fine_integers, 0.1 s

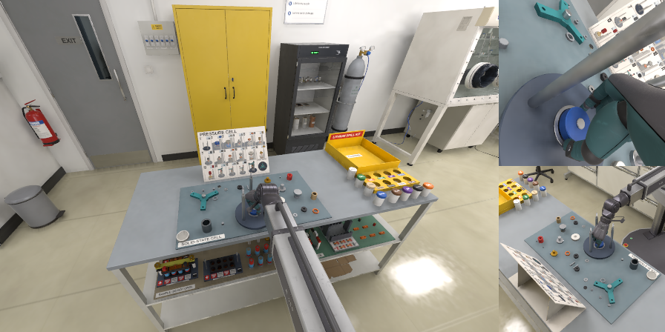R 700 191 48, 10 -14 -99, 78 62 -1, 25, tips 15 14 122, 15 75 123, 7 33 70, -8 29 65, -17 31 57. Base. Camera 42 176 757, 82 4 -57, 5 -100 0
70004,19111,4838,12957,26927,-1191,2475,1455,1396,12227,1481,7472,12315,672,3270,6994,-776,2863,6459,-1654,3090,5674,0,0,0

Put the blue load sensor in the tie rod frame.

70032,19097,4431,12958,26925,-1193,959,1477,2909,11971,1676,5900,12121,666,3238,7028,-778,2902,6333,-1641,3010,5802,0,0,0
